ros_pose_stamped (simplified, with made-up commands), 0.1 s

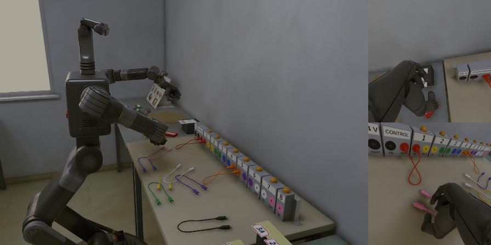R 350 164 33, 19 19 -96, 70 -71 0, 12, tips 17 28 106, 18 66 107, 7 44 74, -10 40 66, -21 39 60. L 505 362 233, 11 -30 -95, -94 -34 0, 13, tips 17 -27 107, 18 -67 108, 6 -43 74, -10 -41 66, -22 -39 59. Base. Camera -6 -1337 652, 31 90 -30, 95 -32 1
right_pose: {position: {x: 0.3498, y: 0.1640, z: 0.0326}, orientation: {x: -0.917, y: -0.375, z: -0.125, w: 0.051}}
right_gripper: {position: 0.0121}
right_thumb: {thumb_x: 0.0174, thumb_y: 0.0279, thumb_z: 0.1065}
right_index: {index_x: 0.0176, index_y: 0.0664, index_z: 0.1074}
right_middle: {middle_x: 0.0066, middle_y: 0.0437, middle_z: 0.0742}
right_ring: {ring_x: -0.0096, ring_y: 0.0402, ring_z: 0.0662}
right_little: {little_x: -0.0214, little_y: 0.0392, little_z: 0.0597}
left_pose: {position: {x: 0.5055, y: 0.3624, z: 0.2328}, orientation: {x: 0.807, y: -0.567, z: 0.131, w: 0.094}}
left_gripper: {position: 0.0126}
left_thumb: {thumb_x: 0.0174, thumb_y: -0.0273, thumb_z: 0.1065}
left_index: {index_x: 0.0176, index_y: -0.0665, index_z: 0.1077}
left_middle: {middle_x: 0.0059, middle_y: -0.0433, middle_z: 0.0740}
left_ring: {ring_x: -0.0098, ring_y: -0.0407, ring_z: 0.0657}
left_little: {little_x: -0.0217, little_y: -0.0392, little_z: 0.0591}
base: {forward: 0.0000, left: 0.0000, turn_left: 0.000}

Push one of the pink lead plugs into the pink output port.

right_pose: {position: {x: 0.3495, y: 0.1654, z: 0.0281}, orientation: {x: -0.916, y: -0.376, z: -0.126, w: 0.054}}
right_gripper: {position: 0.0122}
right_thumb: {thumb_x: 0.0174, thumb_y: 0.0280, thumb_z: 0.1065}
right_middle: {middle_x: 0.0066, middle_y: 0.0437, middle_z: 0.0743}
right_ring: {ring_x: -0.0097, ring_y: 0.0401, ring_z: 0.0656}
right_little: {little_x: -0.0207, little_y: 0.0390, little_z: 0.0591}
left_pose: {position: {x: 0.5057, y: 0.3616, z: 0.2324}, orientation: {x: 0.808, y: -0.566, z: 0.130, w: 0.094}}
left_gripper: {position: 0.0130}
left_thumb: {thumb_x: 0.0172, thumb_y: -0.0270, thumb_z: 0.1070}
left_index: {index_x: 0.0172, index_y: -0.0667, index_z: 0.1077}
left_middle: {middle_x: 0.0058, middle_y: -0.0434, middle_z: 0.0739}
left_ring: {ring_x: -0.0098, ring_y: -0.0407, ring_z: 0.0654}
left_little: {little_x: -0.0214, little_y: -0.0392, little_z: 0.0584}
base: {forward: 0.0002, left: 0.0000, turn_left: 0.000}
